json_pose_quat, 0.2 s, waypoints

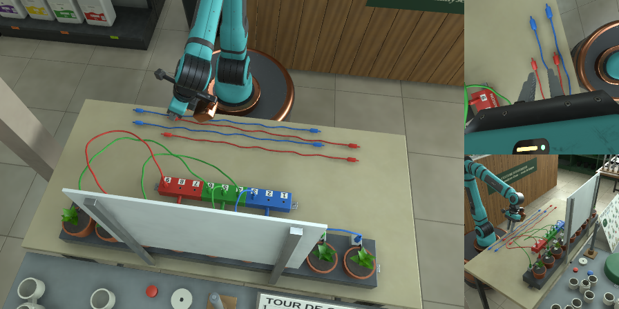R 520 -109 107, -3 -40 -92, -100 8 -1, 25. Camera 1138 201 1023, -48 -10 -87, -17 99 -2
{"arm": {"position": [0.520, -0.109, 0.107], "rotation": [0.147, 0.664, -0.720, 0.139], "gripper": 0.025}}

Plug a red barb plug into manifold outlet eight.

{"arm": {"position": [0.536, -0.139, 0.069], "rotation": [0.182, 0.680, -0.687, 0.181]}}
